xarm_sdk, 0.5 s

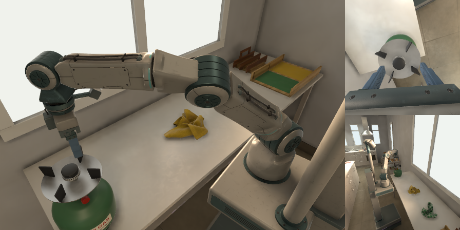R 475 470 1186, 1 1 -100, -94 35 -1, 80. Base. Camera -35 647 1650, 51 -60 -62, -77 -64 -1
arm.set_servo_cartesian([475.2, 470.2, 1185.8, -179.6, 0.7, -110.4])
arm.set_gripper_position(619)
base.move(0.0, 0.0, 0.0)

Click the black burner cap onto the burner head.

finish()
